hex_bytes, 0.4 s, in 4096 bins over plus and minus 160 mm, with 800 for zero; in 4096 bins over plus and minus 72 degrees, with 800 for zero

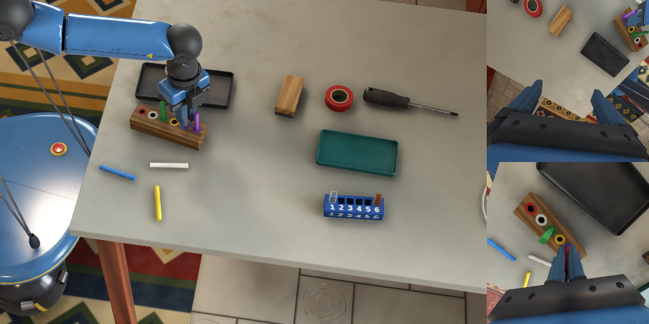R -71 1356 1028, 0 100 0, 77 0 64, 9. L 52 1154 1267, 2 100 -1, -96 1 -28, 94. Camera 1424, 3 83 56, 100 -4 0

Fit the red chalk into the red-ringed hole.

8697C14D47FC7FD7B7ED4800800800800800800000
